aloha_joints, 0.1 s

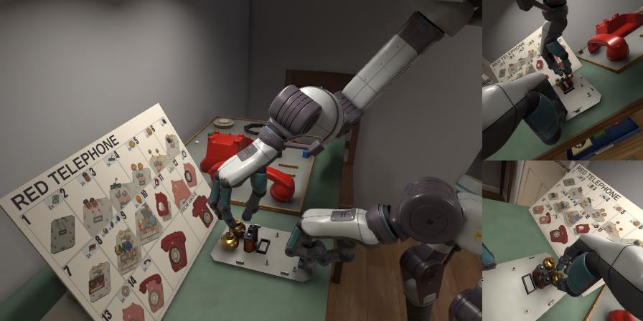R joints 44 21 -39 105 7 -82 41, 714 -67 60, 5 -2 -100, 100 -1 5, 18, tips 20 38 153, 34 76 155, 9 77 154. L joints 34 40 -41 113 35 -44 10, 625 79 23, 20 -18 -96, -75 60 -27, 0, tips 30 -54 100, 25 -63 155, 8 -54 93. Torso joints 523. Base. Camera 924 523 503, -31 -84 -44, -94 34 1
[0.600, 0.705, -0.717, 1.964, 0.606, -0.775, 0.172, 0.00, 0.030, -0.054, 0.100, 0.025, -0.063, 0.155, 0.008, -0.054, 0.093, 0.765, 0.371, -0.673, 1.826, 0.127, -1.436, 0.721, 0.15, 0.020, 0.038, 0.153, 0.034, 0.076, 0.155, 0.009, 0.077, 0.154, 0.523, 0.000, 0.000, 0.000]

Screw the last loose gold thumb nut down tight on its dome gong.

[0.601, 0.702, -0.723, 1.954, 0.605, -0.779, 0.169, 0.00, 0.030, -0.055, 0.100, 0.024, -0.067, 0.155, 0.008, -0.054, 0.093, 0.815, 0.487, -0.695, 1.795, 0.500, -1.215, 0.334, 0.16, 0.021, 0.038, 0.153, 0.034, 0.077, 0.155, 0.009, 0.077, 0.155, 0.523, 0.000, 0.000, 0.000]
